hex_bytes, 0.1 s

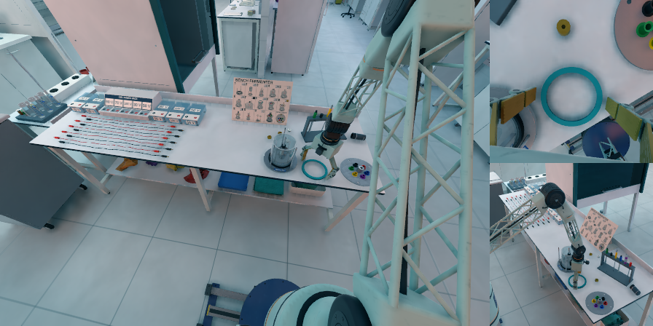R 420 852 651, 0 100 0, 63 0 -78, 170. Base. Camera 865, 0 78 63, 100 0 0

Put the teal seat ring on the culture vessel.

8008008008008008003F9800800800
